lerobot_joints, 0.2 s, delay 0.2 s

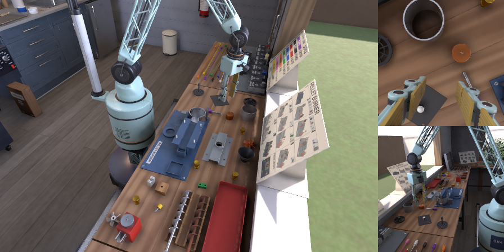R joints 84 21 120 2 40 36, 98 -600 107, 3 2 -100, -84 54 -1, 61. Torso joints 22. Base. Camera -1009 -691 823, 72 20 -66, 30 -95 3
{"j1.pos": 84.5, "j2.pos": 21.0, "j3.pos": 119.7, "j4.pos": 2.5, "j5.pos": 40.0, "j6.pos": 36.3, "grip.pos": 34, "t1.pos": 22.4, "forward.pos": 0.0, "left.pos": 0.0, "turn_left.pos": 0.0}

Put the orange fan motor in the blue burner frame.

{"j1.pos": 89.1, "j2.pos": 23.8, "j3.pos": 117.6, "j4.pos": -0.2, "j5.pos": 38.4, "j6.pos": 19.7, "grip.pos": 35, "t1.pos": 22.4, "forward.pos": -0.1, "left.pos": -0.1, "turn_left.pos": 0.0}
